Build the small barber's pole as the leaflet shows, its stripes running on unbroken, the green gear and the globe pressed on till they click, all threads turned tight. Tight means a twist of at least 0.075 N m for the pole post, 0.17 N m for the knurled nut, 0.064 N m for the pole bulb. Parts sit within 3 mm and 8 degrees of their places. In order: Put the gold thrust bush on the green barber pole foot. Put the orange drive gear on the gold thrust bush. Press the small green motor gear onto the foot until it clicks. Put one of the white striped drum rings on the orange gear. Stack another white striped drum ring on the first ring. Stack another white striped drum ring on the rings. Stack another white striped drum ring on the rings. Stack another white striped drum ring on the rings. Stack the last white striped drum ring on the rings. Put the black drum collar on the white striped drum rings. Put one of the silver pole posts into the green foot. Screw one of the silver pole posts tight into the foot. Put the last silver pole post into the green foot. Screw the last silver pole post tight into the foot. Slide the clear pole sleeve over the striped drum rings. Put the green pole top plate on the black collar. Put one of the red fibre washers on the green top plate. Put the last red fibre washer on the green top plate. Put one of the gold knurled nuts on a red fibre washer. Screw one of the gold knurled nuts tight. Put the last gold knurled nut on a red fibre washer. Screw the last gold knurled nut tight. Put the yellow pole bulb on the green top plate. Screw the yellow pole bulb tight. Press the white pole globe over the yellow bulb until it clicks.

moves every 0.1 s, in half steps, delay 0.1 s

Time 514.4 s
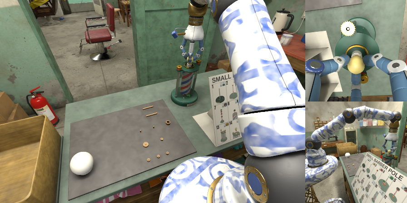C542 R543583425499600496528504596025t500479646i518511646m482511646e543515346

R499500498500518500500
R499500498499520498500m507492496
R498500501499514498500
hold
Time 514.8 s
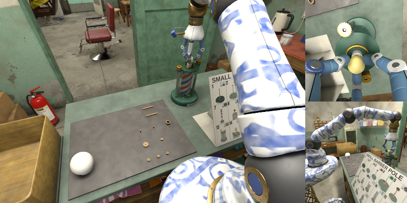C542 R543583425500600496540504592025t500480646i518510645m483512646e543516346

R499500498
Rm506490496
Rt500507497m507492496
Rt500503499i495499499m503495499
R500498500t500499500i500499500m501501500
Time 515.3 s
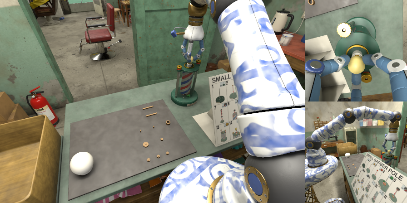C542 R543583425500600496540504592025t500480646i519510646m482511646e543515346

Ri501500500m500501500
Rt500498500i501501500m499501500
Rt500498500i502501500m499501500
Rt500496500i503502500m497502500
R500490500t500490500i508505500m491505500
R500476500t500485500i513508500m487507500
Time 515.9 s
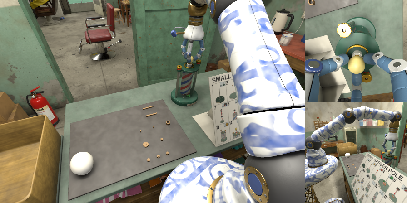C542 R543583425500600496540504592033t500476646i522512646m480513646e543515346

R500456500500498500500t500482500i516510500m484508500
R497438499500492500500t500482500i517510500m483509500
R478450480500482500500t500482500i517510500m483509500
R446482450500472500500t500482500i517510500m483509500
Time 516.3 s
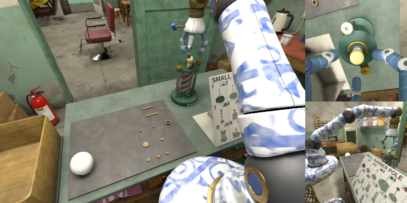C542 R542573424500600496536504593073t500455647i539522646m462523647e542513344

R423510428501466502500i511506500
R415528421501464502500
R414536419500464500500i502501500
R413536417500464500500
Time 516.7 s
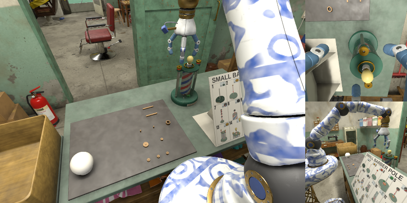C542 R526576409500600497511503599103t500440647i552530646m448530647e535497330

R413536417500464500500
R411536418500464500500
R412536420500466500500
R413538417498466501500
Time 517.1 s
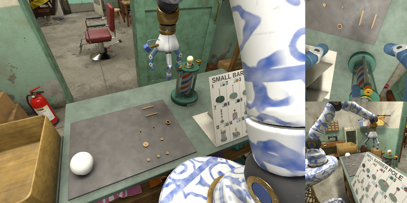C542 R507584391502600498484502599104t500440647i552530647m448530647e530490320

R414538419498464501500
R413536422501464502500
R412536420501464502500
R411536418498464501500
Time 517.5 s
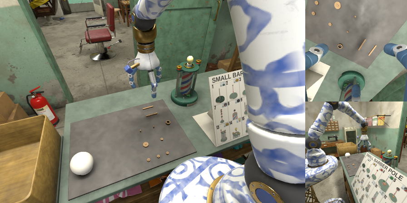C542 R488592373502600499458501591104t500440647i552530647m448530647e524489314

R412536420498464501500
R415536421499466503500
R414536419499466503500
R413536422501464502500
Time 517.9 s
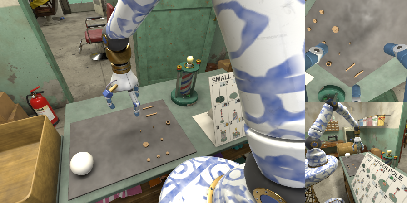C542 R469601355501600499436501577104t500440647i552530647m448530647e516490311

R412538420501464502500
R415536421500466500500
R413536422498464501500
R412538420499464503500
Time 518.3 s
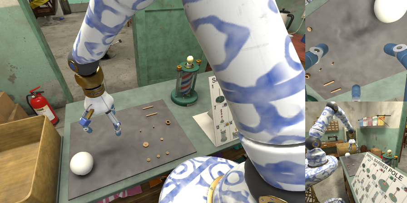C542 R451609337502600500418501557104t500440647i552530647m448530647e504496308

R416538423499466503500
R419536425501468502500
R442532447501476502500
R473528476
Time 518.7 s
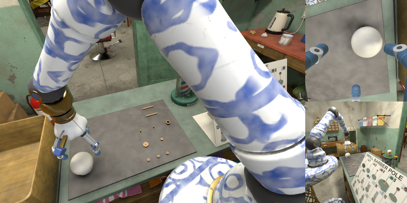C542 R433617320501600500406501535104t500440647i552530647m448530647e493503305

R495518496499498503500
R500506500
hold
hold
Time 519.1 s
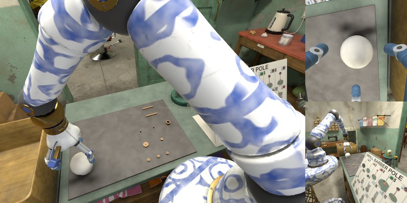C542 R431620319500600500405500532104t500440647i552530647m448530647e492505305

R501502502t500502500i499500500m501500500
R499512503t500503500i498499500m501499500
R497524504t500507500i494497500m506496500
R497534504t500502500i498499500m502499500
R501538502t500501500i497498500m503498500
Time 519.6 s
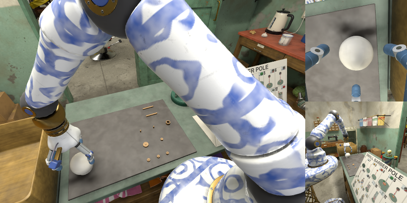C542 R431624319500600500405500532097t500444647i549528647m451528647e490508306

R502532499t500504500i493496500m507496500
R502524499t500498500i499499500m501499500
R500512500t500499500i501501500m499501500
Ri504502500
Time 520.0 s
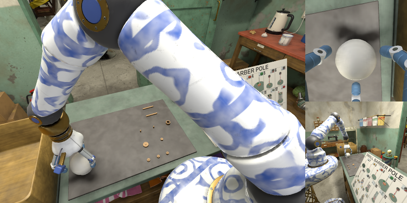C542 R431630319500600500405500532090t500445647i546526647m455526647e487511307

hold
hold
R500502500t500503500i497499500m502498500
Rt500509500i492496500m507496500
Rt500513500i490494500m510494500
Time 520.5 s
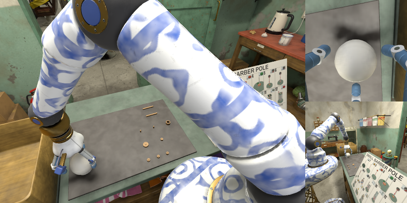C542 R431631319500600500405500532094t500445647i548527647m453527647e487511307

Ri490494500m510494500
Rt500501500i497498500m503498500
Rt500505499i492495499m508495499
Rt500501500i499500500m501500500
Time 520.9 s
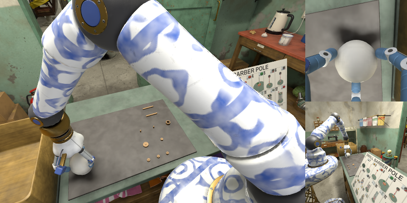C542 R431631319500600500405500532071t500456646i538521647m462521647e487511307

Rt500505499i494497499m506497499
Rt500509499i489494498m511494498
Rt500512498i485491497m515492497
R501496502
R504478503
R508458507
R533440528
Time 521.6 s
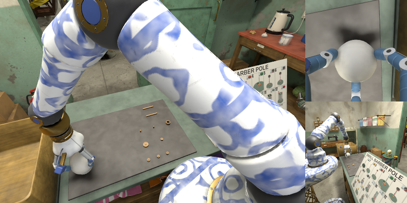C542 R431627320500600500405500532069t500457646i537521647m463521646e490508307

R558432553
R579436571
R586444576
R588448580
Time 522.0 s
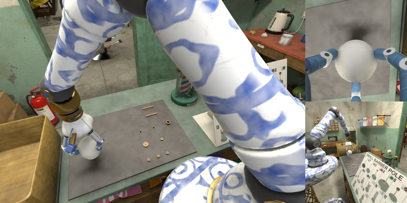C542 R444614332499600500405499532069t500457646i537521647m463521646e504497310

R587450578499502498500
R588452580
R587452578
R587452578
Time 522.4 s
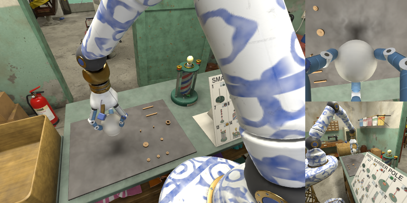C542 R463603350500600500406500533069t500457646i537521647m463521646e518491313

R587450578
R585450579
R585450579500502500500
R588450580
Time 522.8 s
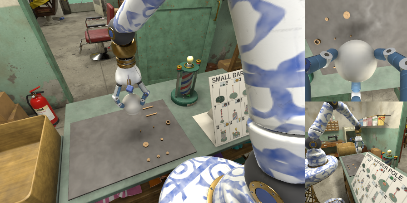C542 R482592367500600500406500533069t500457646i537521647m463521646e529488315

R587452578i486493497
R585452579
R585452579
R587452578
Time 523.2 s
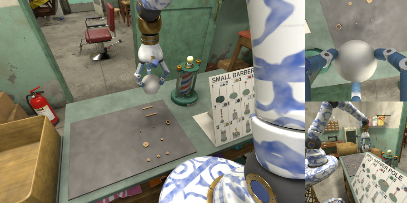C542 R500582385499600500406500534069t500457646i537521647m463521646e536489319

R588450580
R585450579
R586450581
R586452581502502499500
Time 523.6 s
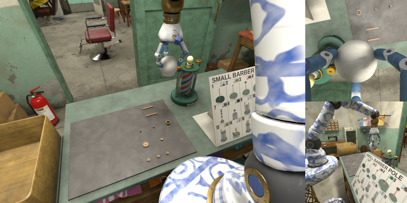C542 R519571402500600500406500534068t500457646i537521647m463521646e542494327

R585454579
R585458579
R579468576
R552498551
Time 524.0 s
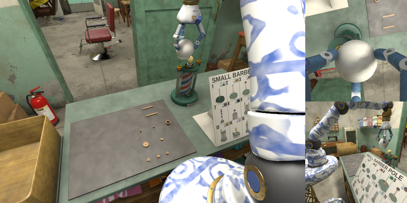C542 R538561420500600500406500535068t500457646i537521647m463521646e547508341

R524526524
R506524506
R501512502
hold
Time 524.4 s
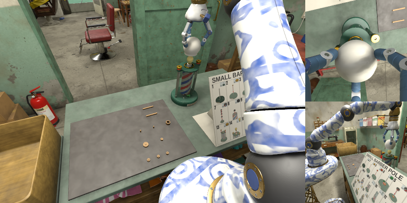C542 R543564425500600500406500535068t500457646i537521647m463521646e548512344

hold
hold
R500512500
R500528500
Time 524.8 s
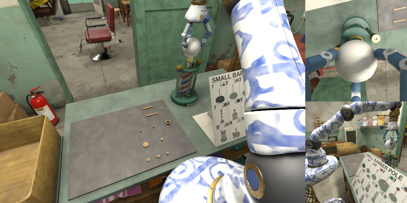C542 R543565425500600500406500535069t500457646i537521647m463521646e548512344

R500546500
R500554500
R500542500
R500526500
